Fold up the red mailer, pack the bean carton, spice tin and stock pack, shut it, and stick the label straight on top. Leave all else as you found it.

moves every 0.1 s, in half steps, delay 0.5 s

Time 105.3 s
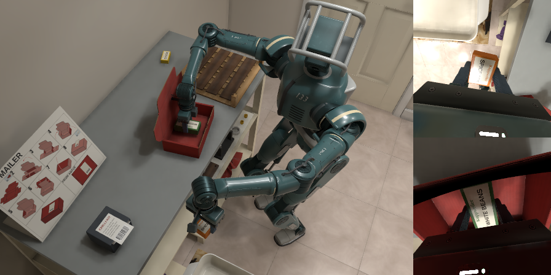C552 R487838531501600500525499597055e510765600 L509787388500600500420500559049e578748411

R502508501499500502505
hold
hold
R499496502
R497480501
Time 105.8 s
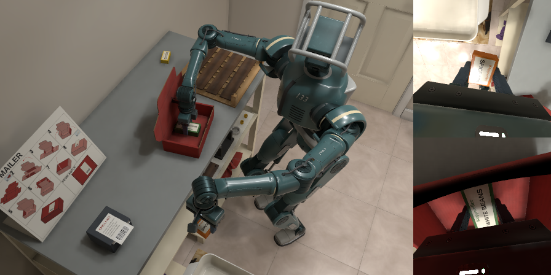C552 R487839531501600501525499597055e510765600 L509787388500600500420500559049e578748411

R498458499
R500436500
R503424499
R500418500
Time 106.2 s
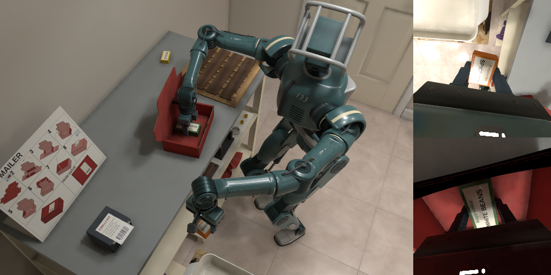C552 R488840531500600501525499597060e510765600 L509787388500600500420500559049e578748411

R503418505
R518422529500502500500
R534424556500506500503
R537426573501508503500e542474569
